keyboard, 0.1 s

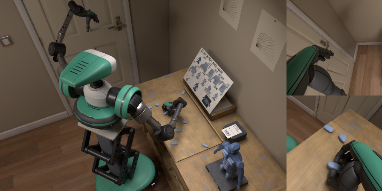R 36 1618 1258, -20 97 -14, -56 1 83, 6, tips 18 32 106, 18 61 108, 6 45 63, -10 42 56, -22 42 51. L -436 1004 1580, 0 100 0, -47 0 -88, 96, tips 15 12 123, 21 -106 124, 4 -106 125, -13 -107 122, -28 -104 102. Base. Camera 1633, -6 74 67, 100 9 0

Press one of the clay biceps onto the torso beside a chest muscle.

R> d1 r11 s3 e1 x3 thumb -1 0 0 middle 0 0 1 ring 0 -1 1 little 0 -1 1
